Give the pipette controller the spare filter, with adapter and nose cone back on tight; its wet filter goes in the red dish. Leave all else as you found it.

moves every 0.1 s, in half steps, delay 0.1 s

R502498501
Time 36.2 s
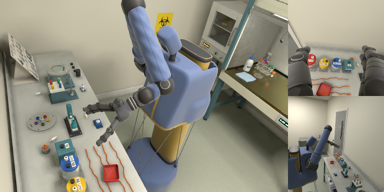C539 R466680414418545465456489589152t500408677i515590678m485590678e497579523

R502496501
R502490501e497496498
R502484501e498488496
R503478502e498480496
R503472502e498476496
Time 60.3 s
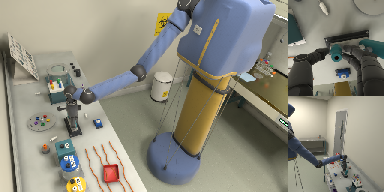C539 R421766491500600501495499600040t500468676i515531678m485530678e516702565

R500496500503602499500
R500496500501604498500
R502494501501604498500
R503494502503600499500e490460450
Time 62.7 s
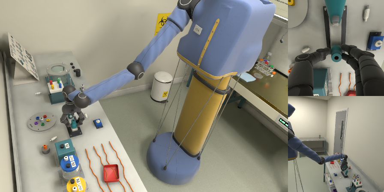C539 R421766491502600502586497551029t500472676i515523678m485524678e512695559

R504494500499398502500t500522492i500485494m500484494
R504494500497394501500
R504496500498394499500t500520492i500483494m500483494
R504496500500394500500m500484495
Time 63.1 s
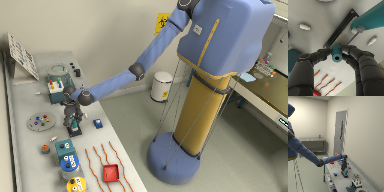C539 R421766491501600502526497596025t500475676i515522677m485523677e515702566

R506496501499396502500
R506496501497396501500i500484495
R505496503498396499500
R505496503500394500500
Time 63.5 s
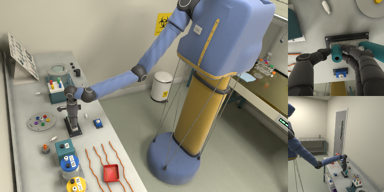C539 R421765491500600502451498587025t500475676i515522677m485523678e520707570

R505498503499394502500
R504498505500396500500
R502498504500396500500
R502498504498394499500
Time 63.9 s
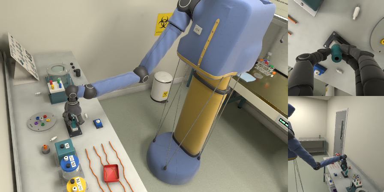C539 R422765491498600501404497528025t500475676i515522677m485523678e523710572

R503500506498394499500
R501498505500396500500
R501498505501396498500
R501500505501396498500
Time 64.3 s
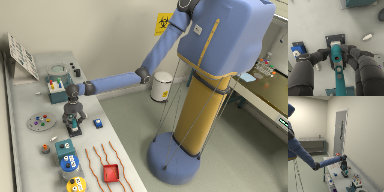C539 R422765491498600499412498452025t500475676i515522677m485523678e526712572

R500498504500394500500
R500498504500394500500
R500498504501396498500
R500498504503396499500
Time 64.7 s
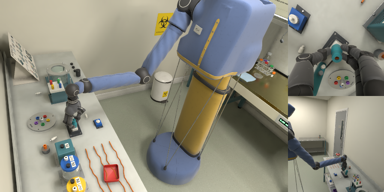C539 R422765492499600497472497404025t500475675i515522677m485523678e525710570

R498498503503396499500
R498498503501394498500
R498496503501394498500
R499496502502396501500
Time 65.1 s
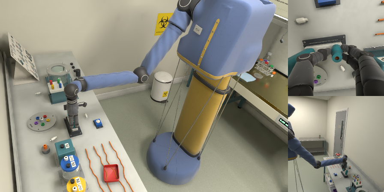C539 R421765492501600498548497412025t500475675i515523678m485523678e521706566

R499496502502396501500
R497496501503396499500
R500496500503396499500
R500494500503394499500
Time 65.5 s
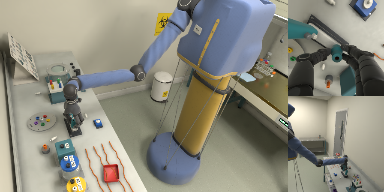C539 R421766491502600499595498470025t500475675i515523678m485523678e515700563

R501494498501394498500
R501494498500398500500
R503494499500416500500e454466508
R503494502501440498500e471484506
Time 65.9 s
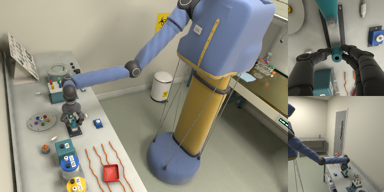C539 R420766491502600500591498541025t500475676i515522678m485523678e506693562

R503494502501468498500
R503494502500488500500
hold
R503494502
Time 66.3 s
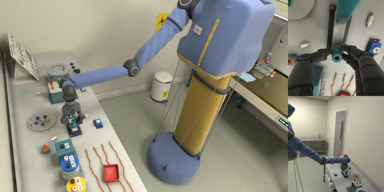C539 R420766491502600501584498554025t500475676i515522678m485523678e505692562

Rt500515495i500488496m500488496
Rt500505499i500496499m500496499
R503494502500504500500t500499500i500501500m500501500e502506508
Rt500498500i500502500m500502500e505510508
R503496502502508501500t500497500i500503500m500503500
R503496502501520503500t500497500i500504500m500504500
